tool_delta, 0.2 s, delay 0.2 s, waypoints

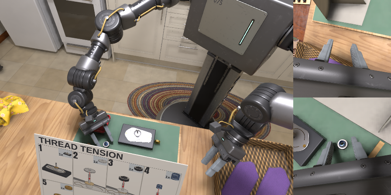R -130 706 301, 43 71 -56, -79 1 -61, 44. L 234 583 174, -46 76 -45, 7 54 84, 44. Base. Camera 1540, 5 79 61, 100 -6 0

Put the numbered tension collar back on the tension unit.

R500499507500500499500 L500500500 B500500500
